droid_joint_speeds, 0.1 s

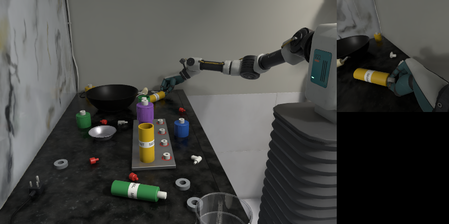R joints 24 59 56 83 -44 19, 517 -659 25, 48 47 -74, 70 -71 0, 3, tips 15 34 124, 16 60 125, 6 45 63, -10 42 56, -22 42 51. Torso joints 323. Base. Camera 653 802 503, -10 -92 -37, -99 11 0

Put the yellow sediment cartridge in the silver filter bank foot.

[-0.11, 0.23, 0.16, 0.15, -0.05, 0.14, 1.00, 0.000, 0.000, 0.000, 0.000, 0.000, 0.000, 0.000, 0.000, 0.000, 0.004, 0.017, -0.008, 0.000, 0.000, 0.000, 0.000, 0.000, 0.000, 0.00]
